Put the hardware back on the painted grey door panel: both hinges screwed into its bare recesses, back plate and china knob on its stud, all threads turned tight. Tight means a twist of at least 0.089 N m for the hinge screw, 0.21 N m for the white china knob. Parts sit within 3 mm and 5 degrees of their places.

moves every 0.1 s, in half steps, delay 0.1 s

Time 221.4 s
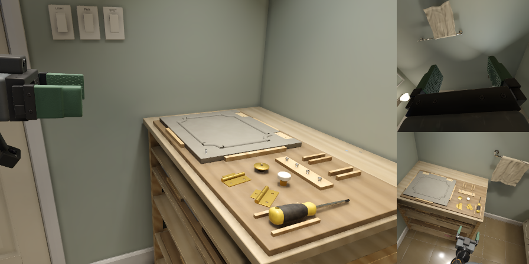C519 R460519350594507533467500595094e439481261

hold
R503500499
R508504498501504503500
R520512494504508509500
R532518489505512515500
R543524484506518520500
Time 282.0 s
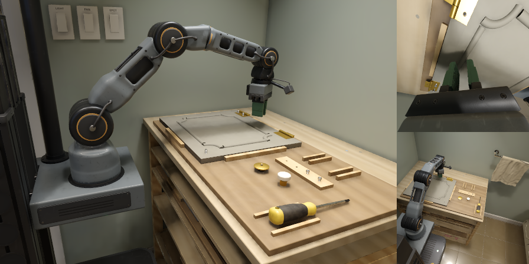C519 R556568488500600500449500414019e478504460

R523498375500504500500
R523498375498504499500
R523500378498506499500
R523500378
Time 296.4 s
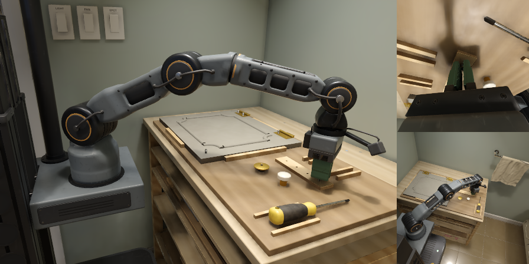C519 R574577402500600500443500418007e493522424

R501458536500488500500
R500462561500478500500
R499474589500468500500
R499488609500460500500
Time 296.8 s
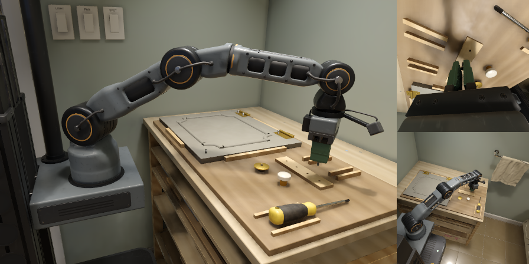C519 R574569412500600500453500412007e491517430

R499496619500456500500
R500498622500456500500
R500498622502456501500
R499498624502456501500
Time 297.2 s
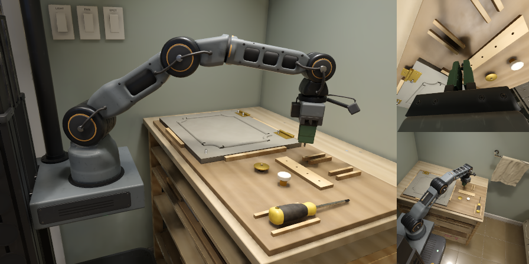C519 R574568438500600500484500401007e490514442

R501500618500458500500
R501504606500464500500
R500510587502472501500
R499516567502482501500
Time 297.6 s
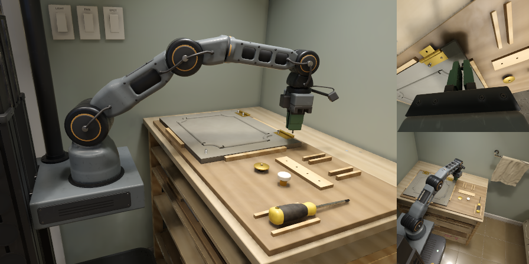C519 R574568463500600499514499401007e491517452

R499518544501492498500
R500516523
R501510510
hold
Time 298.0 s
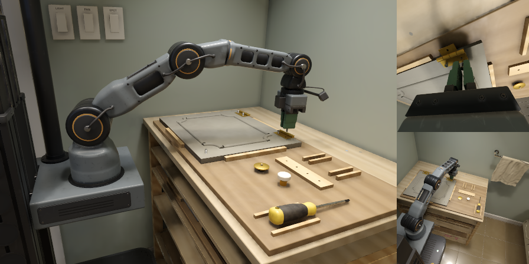C519 R574572471500600500520500402007e491519455

hold
hold
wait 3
R500506500
R499514502
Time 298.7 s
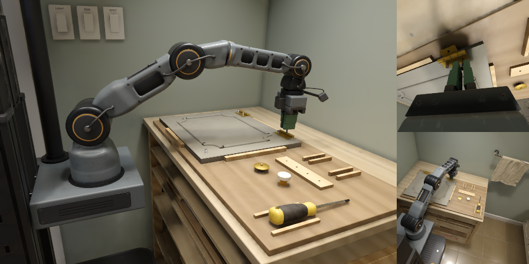C519 R574572471500600500520500402007e491519455

R497518501
R498516499500498500500
R500514500
R500512500
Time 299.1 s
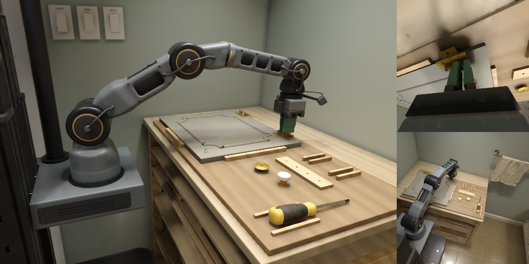C519 R574575472500600500521500402007e492519455

R500508500
R500504500
hold
hold
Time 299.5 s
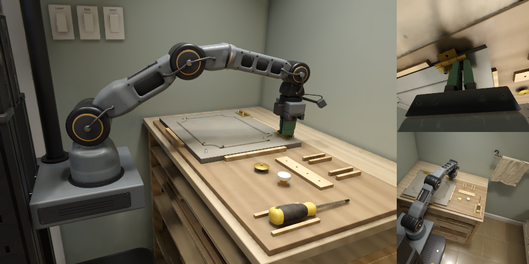C519 R574577472500600500521500402007e492519455

hold
R500502500
R500504500500508500500
R500504500500544500500
R500500500500580500500
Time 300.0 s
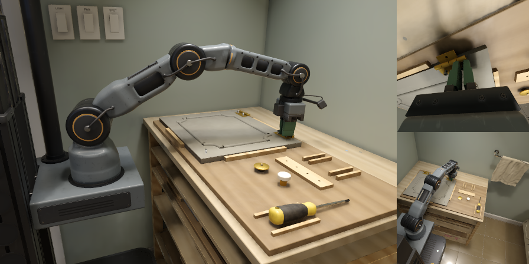C519 R574578472500600500506500400007e492519455

R500500500500596500500
R500500500500600500500
R500500500498602499500
R500500500497594501500
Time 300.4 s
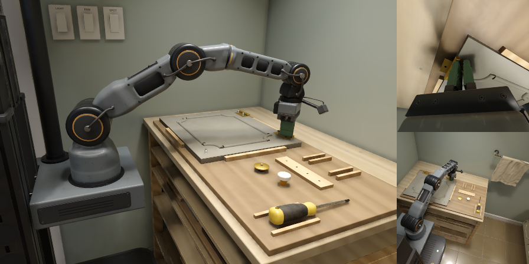C519 R574578472500600500437500422007e492519455

R500500500500558500500
R500500500500520500500
hold
hold
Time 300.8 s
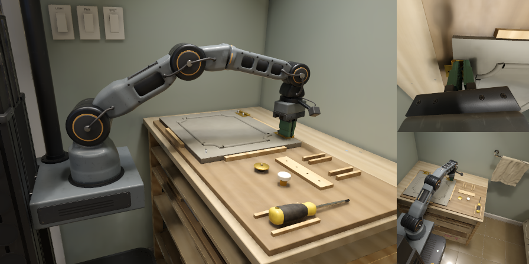C519 R574578472500600500419500442007e492519455

R500500500500500500510
R500500500500500500509
hold
hold
hold
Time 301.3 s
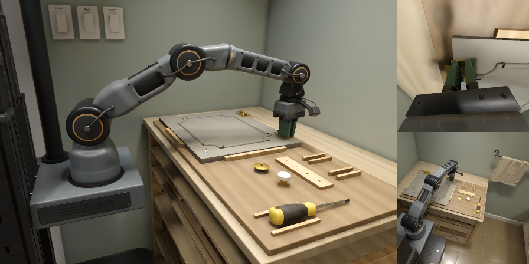C519 R574578472500600500419500442017e492519455

hold
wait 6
R499480497500502500530
R498460492503506499500
R494452471505516496500
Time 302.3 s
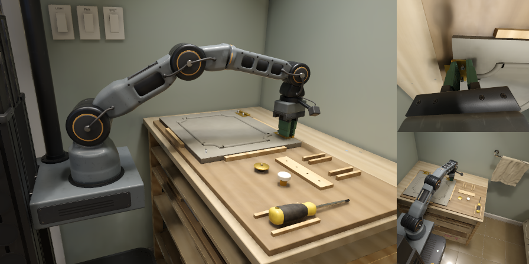C519 R574575471500600500418500443016e491518454

R489456446508528495500
R480470417512542496500
R475484395518556494500
R473494383520562491500
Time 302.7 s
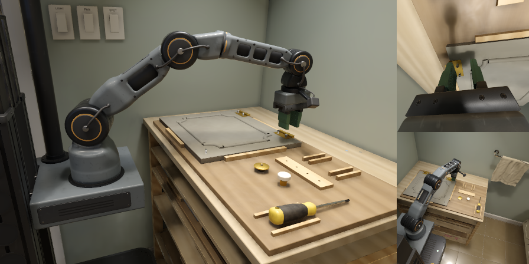C519 R571567457505600507406507466040e484507445

R472496377520566491500
R472498377521566492500
R474498378523566493500
R473498376523568493500
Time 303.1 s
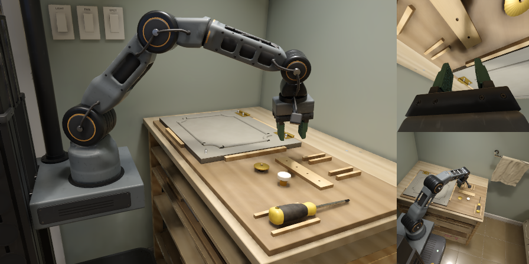C519 R565566430518597518403515517046e474498432

R474496374523568493500
R474496374523566493500
R474498374524566491500
R475498377524564491500
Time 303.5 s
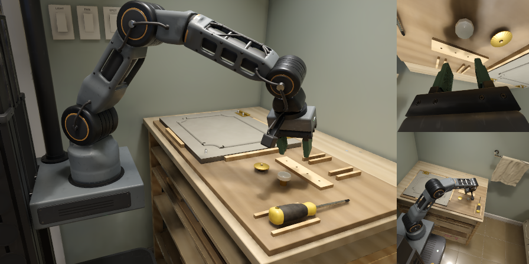C519 R559566402534591523425512565046e467496422

R475498384523558493500
R478502395520546494500
R482506414515534495500
R488510443507520497500
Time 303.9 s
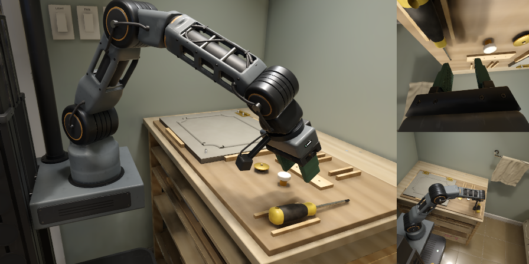C519 R553566378548585522456502590046e465497413

R492510467501508498500
R496506483
hold
hold
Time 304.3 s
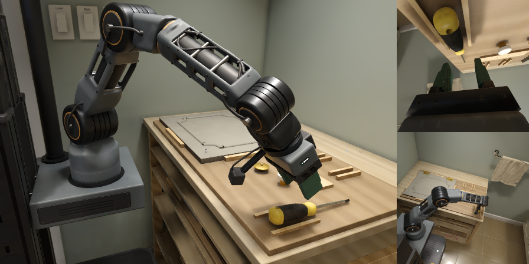C519 R552567371550584520462500593046e464498411

hold
hold
R501510498
R502522497
R501534494
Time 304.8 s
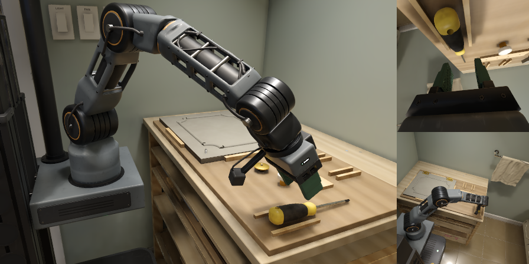C519 R552570371550584520462500593046e465499410

R501538494
R500534496
R500526496
R499518497
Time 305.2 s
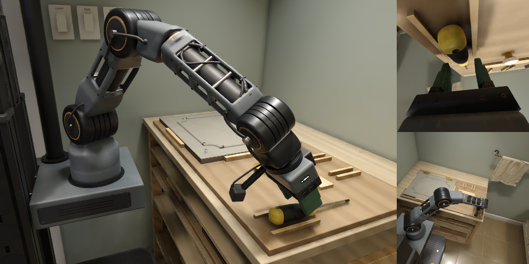C519 R552577370550584520462500593046e467502408

R500512500
R499506502
R500502500500498500500
hold
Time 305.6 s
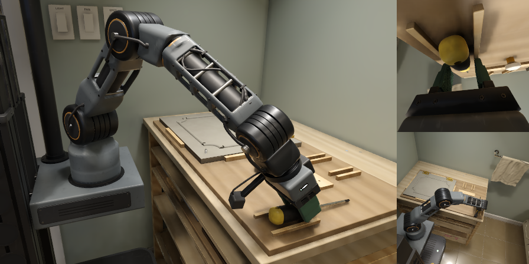C519 R552579370550584520462500593046e468502408

hold
R500500500500500500460
R500500500500500500460
R500500500500500500460
hold
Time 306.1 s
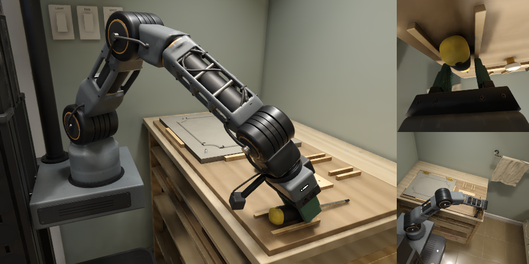C519 R553579369550584521462500592045e468502408

R500500500500500500460
hold
hold
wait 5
R492498498
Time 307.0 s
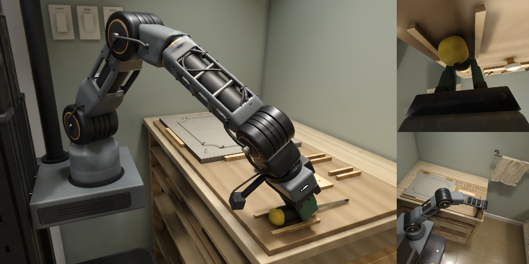C519 R553579369550584521461500592031e468502408

R481496493
R466494486
R455494482
R445498478
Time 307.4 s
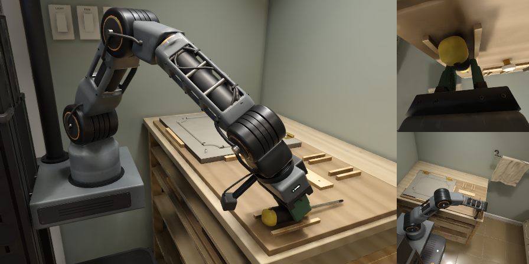C519 R546578367550584521462500592031e464500407

R444498477
R445500478
R453500481
R466502486
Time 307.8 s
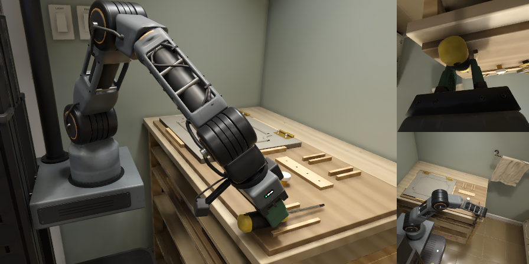C519 R534578362550584521462500592031e458497406

R479504492
hold
hold
R500500500
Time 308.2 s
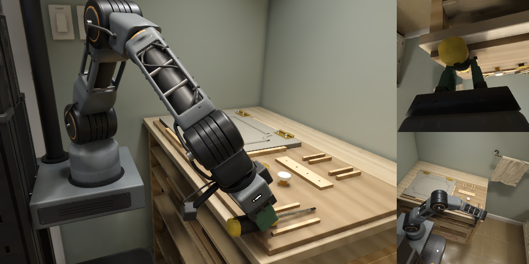C519 R531579361550584521461500592031e457497406

hold
R500500500500500500514
hold
hold
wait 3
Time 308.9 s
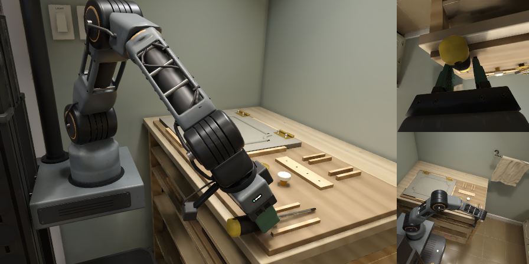C519 R531579361550584521461500592045e457497406

hold
hold
R498498499506500490500
R495498497511500479500
R492498498514500469500
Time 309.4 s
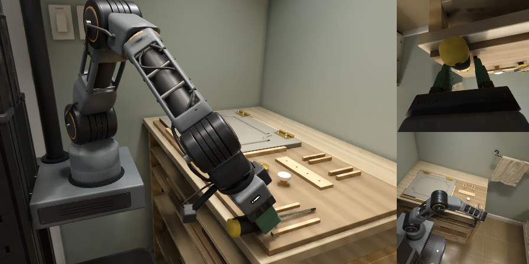C519 R531578361556579524461500592045e456497405

R492496498517500461500
R490494496519502458500
R489494495518502455500
R489498495519500453500
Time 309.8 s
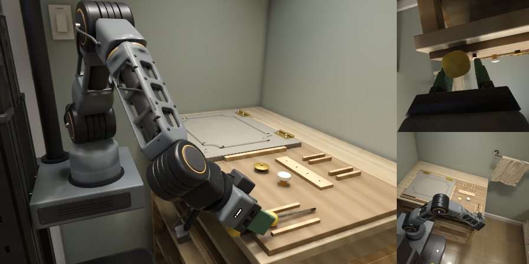C519 R529577360578554532462500592045e453499399

R489500495519500453500
R491506495518502455500
R490510496516502458500
R493512496515500464500
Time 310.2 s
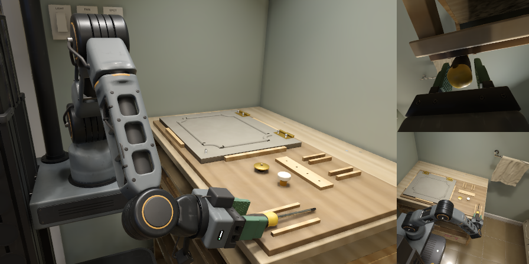C519 R526578359591520537462500593045e454506390

R495510497511500474500
R498506499507500485500
R499502502
hold
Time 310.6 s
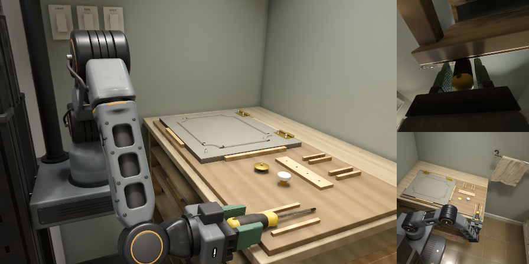C519 R526580358592506538462500592045e455511386

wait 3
R500500500500500500460
R500500500500500500460
R500500500500500500460
R500500500500500500460
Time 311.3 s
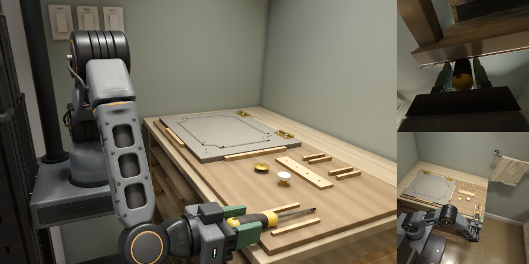C519 R526580358592506538462500592034e455511386

hold
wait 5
R500496500
R500488500e500488500
R500476500e500476500
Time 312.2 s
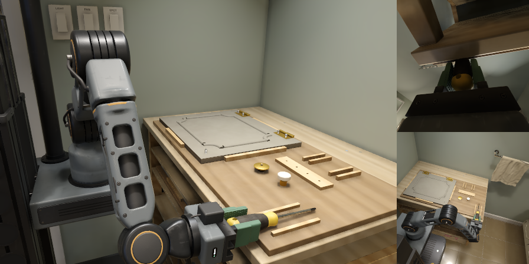C519 R526579358592506538462500592033e455510387

R500466500e500466500
R500456500e499458502
R500448500e498452503
R500450500e498454503
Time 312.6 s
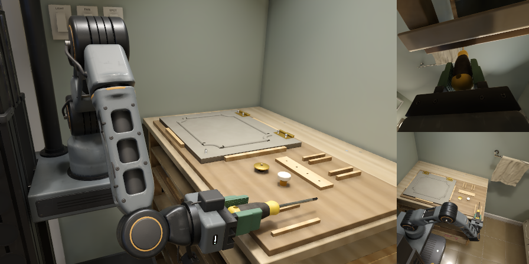C519 R526571358592507538462500592033e455501387

R500456500e499458502
R500464500e501462498
R500460500e500460500
R500460500e500460500
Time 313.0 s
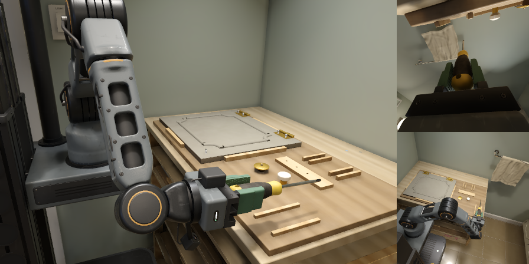C519 R526561358592507538462500592033e455492387

R499460502e500460500
R500460500e500460500
R500460500e500460500
R500462500e501462498
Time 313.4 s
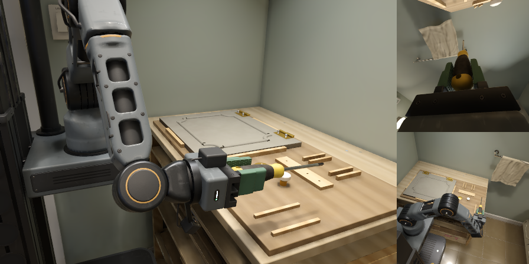C519 R526552358592507538462500592033e455483387

R500460500e500460500
R500460500e500460500
R500458500e500458500
R500458500e500458500
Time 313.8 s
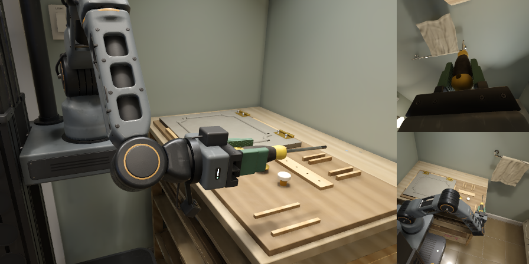C519 R526543358592507538462500592033e455474387

R500460500e500460500
R500468500e502466497
R500478500e503472495
R500490500
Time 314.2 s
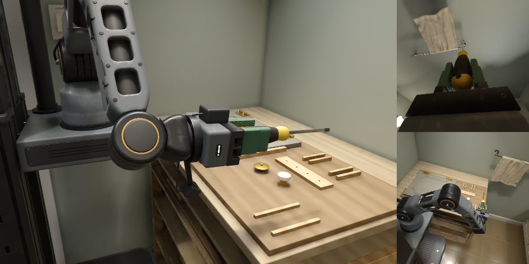C519 R526535358592507538462500592033e455467386

R500496500
hold
hold
hold
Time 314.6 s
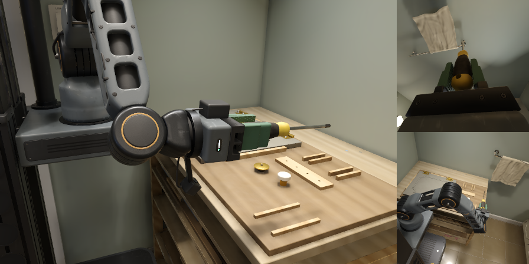C519 R526535358592507538462500592033e455466386

R503496525482496503500
R506494555459494505500
R510490583442488507500
R510490598431482509500
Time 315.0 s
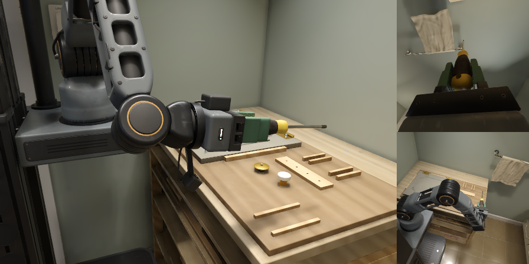C519 R527534366591517538459518590033e455458395

R511490605422474508500
R510490610419468509500
R509488611418462508500
R510488610419456506500
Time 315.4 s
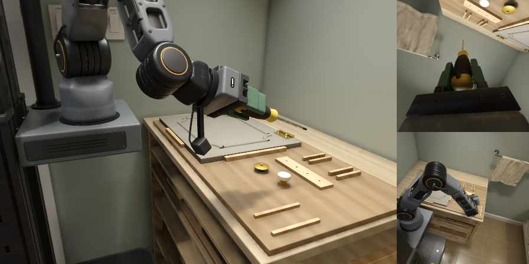C519 R529532390581546537441559556033e451445416

R510488607422450504500
R509490604426444502500
R508490599431436498500
R509492592438430495500
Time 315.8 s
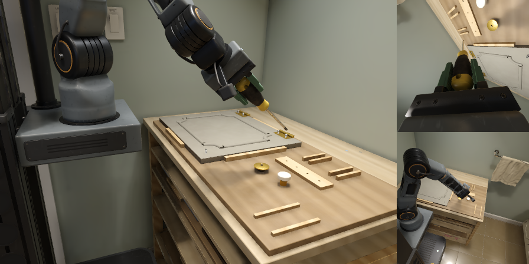C519 R531530414566569531431571488033e444439431

R509496588447424491500
R509498585451420489500
R507498584455418486500
R506498586456416484500
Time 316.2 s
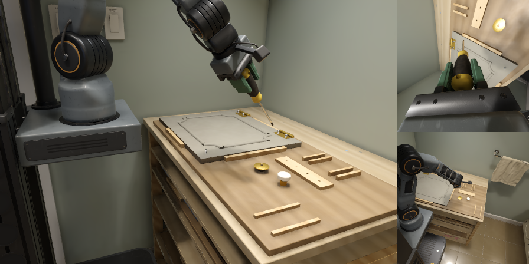C519 R533530433552578534462557427033e444439436

R509498585458414484500
R509498585460414485500
R509498585461414483500
R507498584464412482500
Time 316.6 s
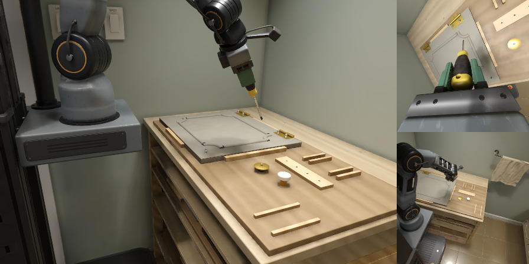C519 R535529452538585536524529407033e447439440

R507496584467410482500
R509498585467410482500
R509498585469412481500
R509498585471410482500
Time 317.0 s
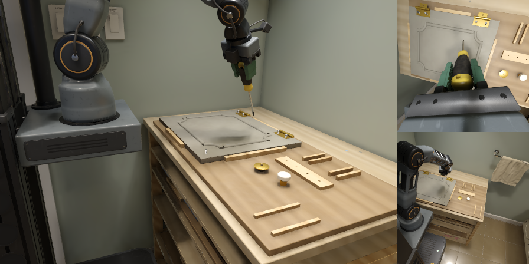C519 R537529471526590534581499441033e453441445

R508496582473410483500
R510496583474410484500
R510498583476410485500
R509498585478410486500
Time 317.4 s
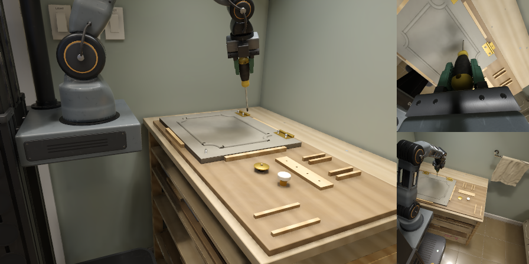C519 R539528489515595528598482507033e460445453

R510498583480410487500
R510498583481410488500
R509498581483412490500
R509496581485412491500
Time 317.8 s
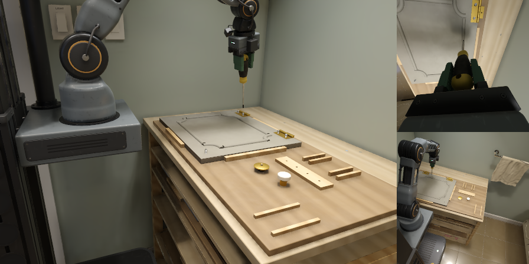C519 R541528508507598520568481571033e467452463

R510496583484410492500
R510498583484410495500
R511498582486412496500
R512498580488412497500
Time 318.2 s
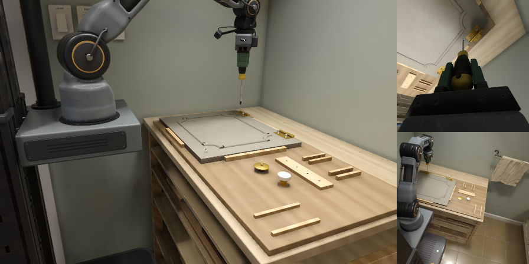C519 R543527526502600510507490599033e475464476

R512504573489422498500
R509510562489436498500
R505518541494456499500
R504524524497474501500
